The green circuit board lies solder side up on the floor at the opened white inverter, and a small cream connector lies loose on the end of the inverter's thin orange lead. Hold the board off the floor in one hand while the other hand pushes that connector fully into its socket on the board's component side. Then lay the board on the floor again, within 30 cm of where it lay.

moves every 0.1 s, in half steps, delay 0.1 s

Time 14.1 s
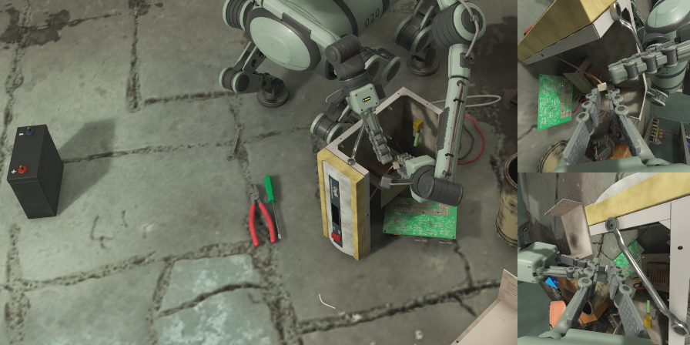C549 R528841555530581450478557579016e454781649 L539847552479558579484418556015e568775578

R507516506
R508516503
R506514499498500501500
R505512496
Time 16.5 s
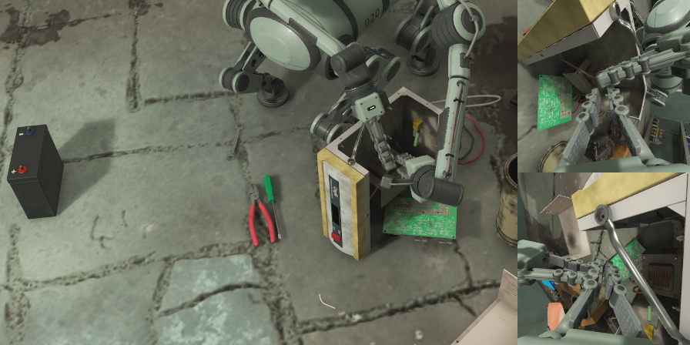C549 R531847555530581449478558579004e458782650 L539847552479557579485418555016e568775578

hold
L505498496
L510490489
L518488481497502499504
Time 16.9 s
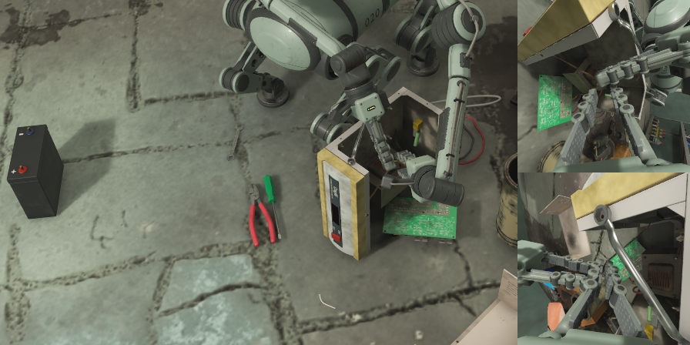C549 R531847555530581449478558579004e458782650 L540847551479557579485418555026e567774578

L523494479494502501500
L527512486486504502515
L529536496476508504500e548500520
L528550503470510507513e561502530
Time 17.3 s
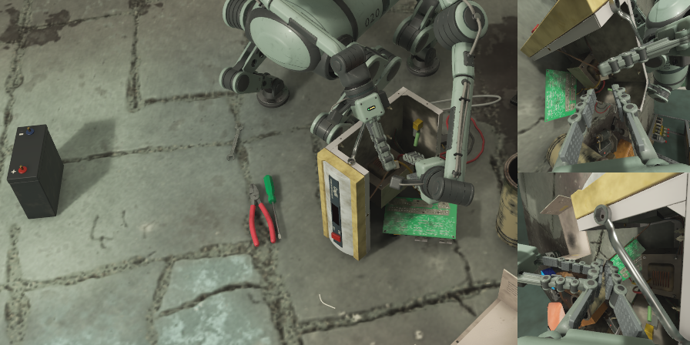C549 R531847555530581449478558579004e458782650 L544846547480562576487421560039e569772577

L527554506470510507500
L522556506468510507517
L518558505467510505500
L511560506467510505518
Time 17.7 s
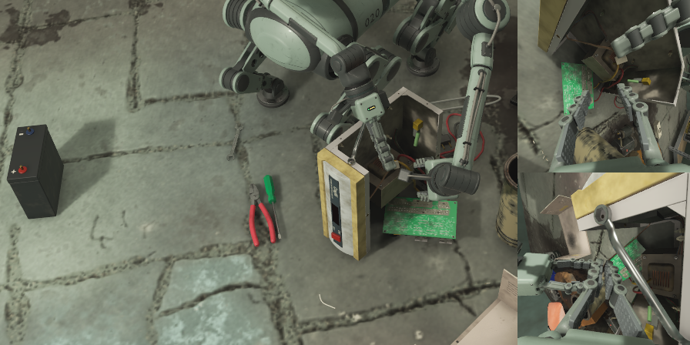C549 R531847555530581449479558579004e458782650 L550858549482577562496437577057e582773584

L505562507468508507500
L501564508470508507518
L500564509467508505500
L498564510467508505517
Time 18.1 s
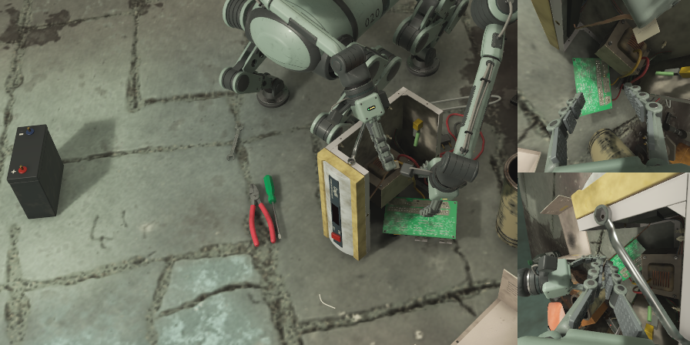C549 R531847555530581449478558579004e458782650 L552872550482588543504457590080e589775593

L495564513467508505500
L492566517467510505517
L489566520467510505500
L491560519472508506514
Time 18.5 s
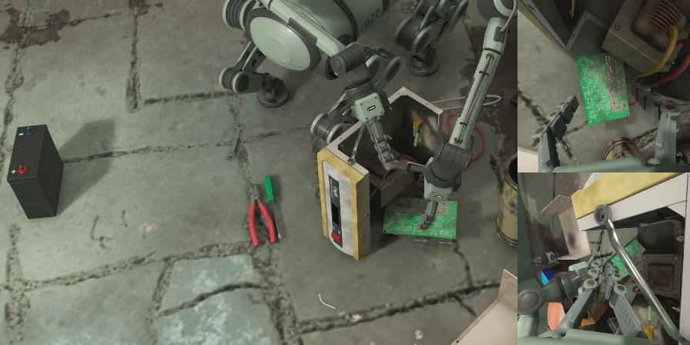C549 R531847555530581449478558579004e458782650 L551887553480596521513481597102e594779602

L492550517476506504500
L495532509484504503500
L498512505
hold
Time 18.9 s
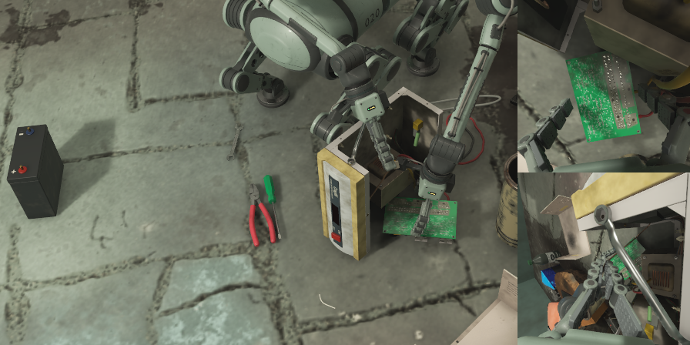C549 R531847555530581449478558579004e458782650 L549898556477597505518499598116e594783609

L500500500
hold
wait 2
L498504501
L497510499
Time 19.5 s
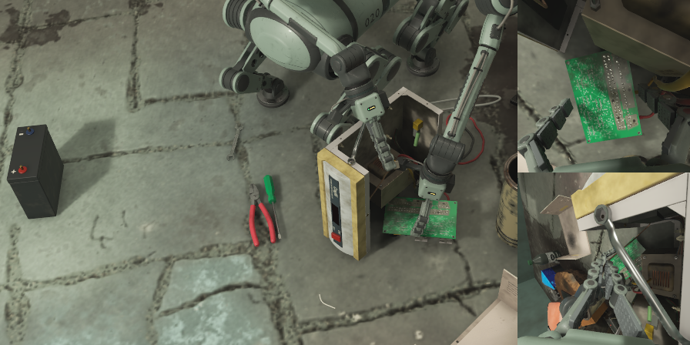C549 R531847555530581449478558579004e458782650 L549898557477597504518500598116e594783610

L497514499
L496516500
L494518501
L495518502
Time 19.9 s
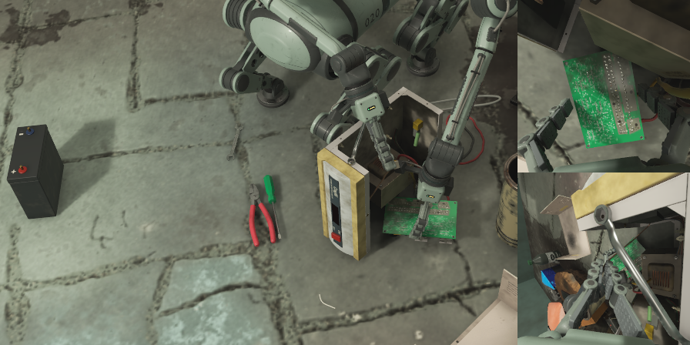C549 R531847555530581449478558579004e458782650 L548901556477597505518500598116e592785609

L498514501
L498510501
L498506501
hold
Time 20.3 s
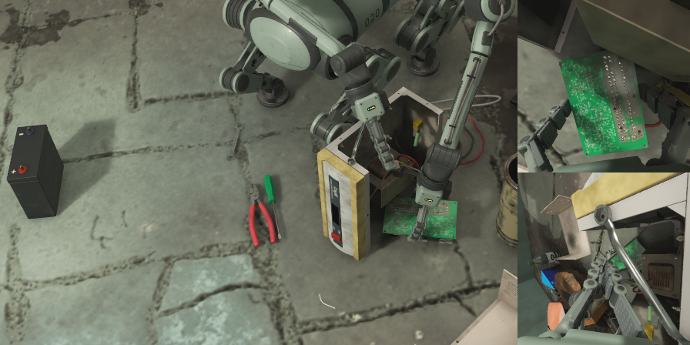C549 R531847555530581449478558579004e458782650 L547904557477597505518500598116e589786609

hold
L500500500500498500460
L500500500500498500460
L500500500500500500460
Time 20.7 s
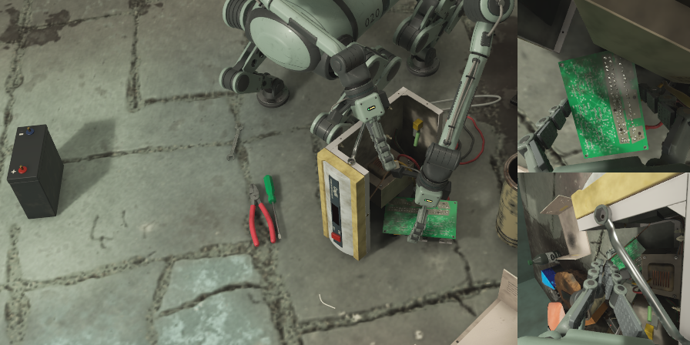C549 R531847555530581449478558579004e458782650 L547905557477597504517500599116e589787609

hold
hold
L500500500498500501460
L500500500498500501490
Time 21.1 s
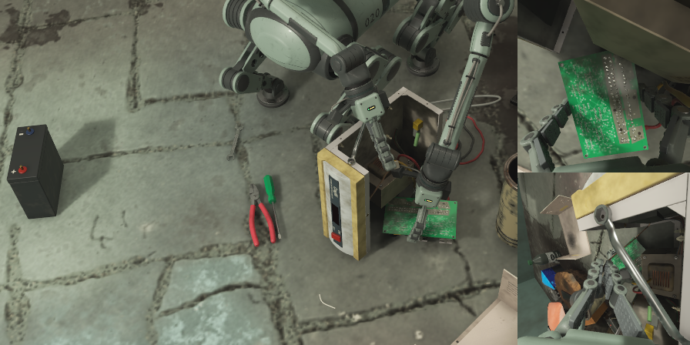C549 R531847555530581449478558579004e458782650 L547905557477597504517500598111e589787609

L500500500500500500490
L500502500500500500490
hold
hold
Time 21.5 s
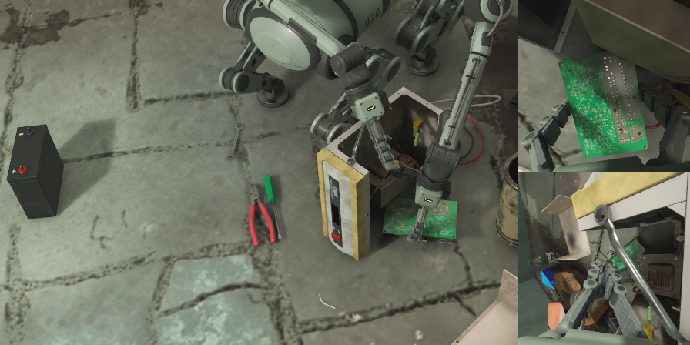C549 R531847555530581449478558579004e458782650 L547904557477597504517500598111e589787610

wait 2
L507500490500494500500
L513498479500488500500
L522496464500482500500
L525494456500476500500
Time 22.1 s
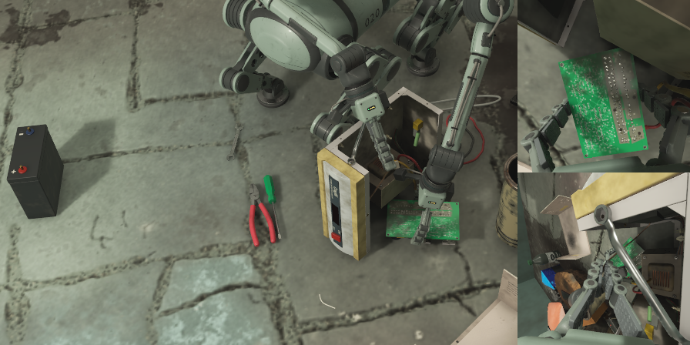C549 R531847555530581449478558579004e458782650 L549904554477597503511499599111e588787609

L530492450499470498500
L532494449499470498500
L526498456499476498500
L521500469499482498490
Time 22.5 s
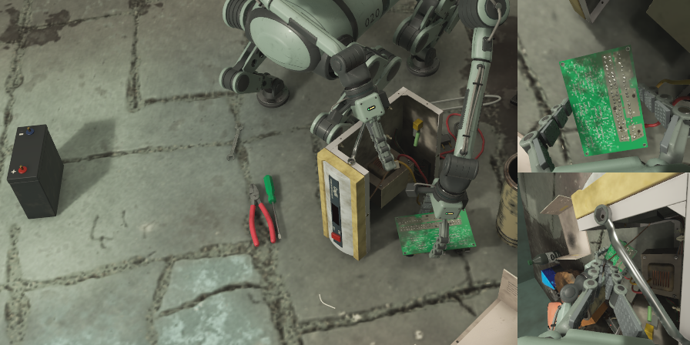C549 R531847555530581449478558579004e458782650 L555904543476597499490499599112e586787606

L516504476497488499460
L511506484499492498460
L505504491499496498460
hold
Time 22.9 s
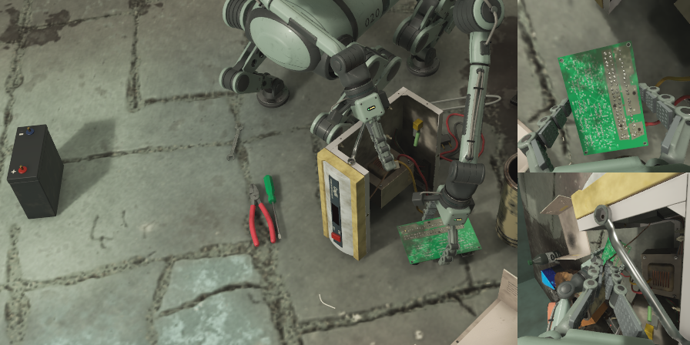C549 R531847555530581449478558579004e458782650 L558904539477597497481499598114e582787603

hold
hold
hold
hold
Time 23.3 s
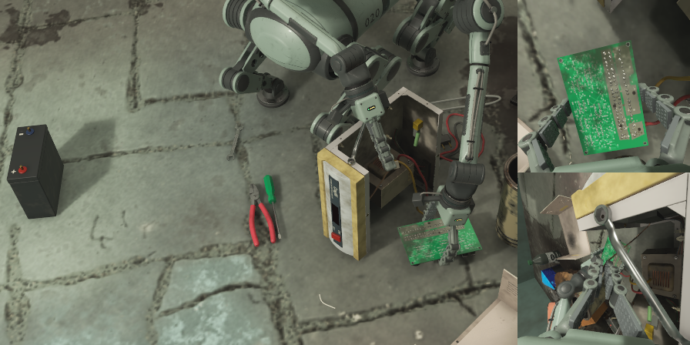C549 R531847555530581449479558579004e458782650 L558904539477597497481499598111e582787603

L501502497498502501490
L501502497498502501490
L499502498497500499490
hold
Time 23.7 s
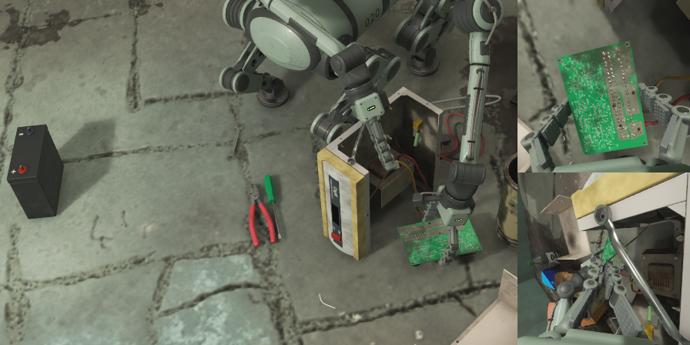C549 R531847555530581449478558579004e458782650 L558904539477597497481499598111e582787603

hold
hold
L500500500500500500500
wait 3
L500500500500500500510
hold
hold
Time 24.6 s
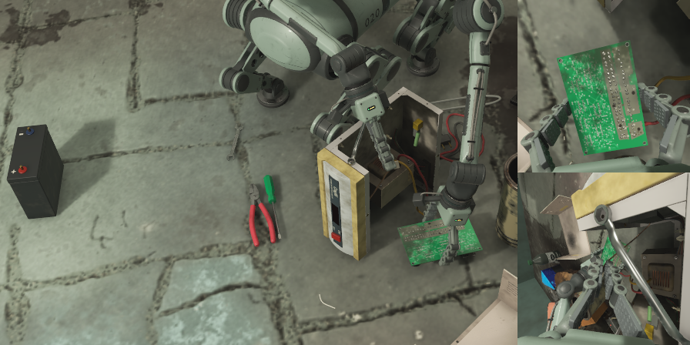C549 R531847555530581449478558579004e458782650 L558904539477597497481499598111e582787603

hold
hold
hold
L500496500
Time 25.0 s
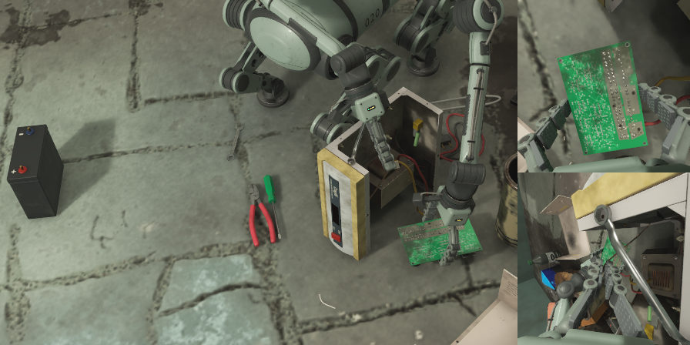C549 R531847555530581449478558579004e458782650 L558904539477597496481499598116e582787603

L500490500
L497482499499502498500
L488480499499500492500
L474484496503500486500
